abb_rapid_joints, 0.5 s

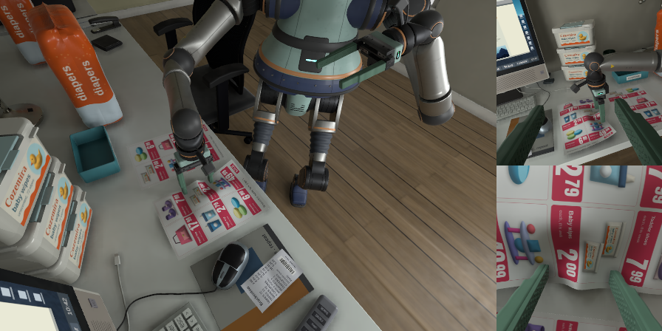R joints 56 34 -52 73 -122 96 -14, 527 -266 13, 0 0 -100, 67 -74 0, 69. L joints 40 30 -20 141 -119 75 11, 393 28 332, 52 -80 -29, -85 -53 -7, 80. Torso joints 275. Camera 944 -69 645, -63 -8 -77, -18 98 4
T_ROB_R: MoveAbsJ [55.7,33.7,-51.7,72.7,-122.0,96.4,-14.5], vmax, fine, tool0;
T_ROB_R: g_MoveTo 68.9;
T_ROB_L: MoveAbsJ [40.4,29.9,-20.0,141.3,-119.1,74.6,10.8], vmax, fine, tool0;
T_ROB_L: g_MoveTo 80.0;
Set_torso [274.9];

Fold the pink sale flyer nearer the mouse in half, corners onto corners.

T_ROB_R: MoveAbsJ [55.5,33.7,-51.7,72.6,-122.1,96.2,-14.5], vmax, fine, tool0;
T_ROB_R: g_MoveTo 62.7;
T_ROB_L: MoveAbsJ [40.4,29.9,-20.1,141.2,-119.1,74.6,10.8], vmax, fine, tool0;
